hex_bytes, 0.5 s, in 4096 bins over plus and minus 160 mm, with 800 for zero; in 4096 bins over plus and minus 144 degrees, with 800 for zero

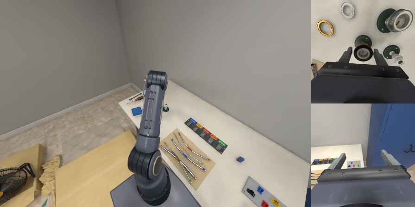R 451 230 -242, 78 37 51, 57 -9 -81, 110. L 20 724 604, 0 100 0, 42 0 91, 66. Base. Head 55 45. Camera 798, 0 71 71, 100 0 0

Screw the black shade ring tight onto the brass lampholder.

8008008008008008000008048077FF8027FF54266C800800800800800
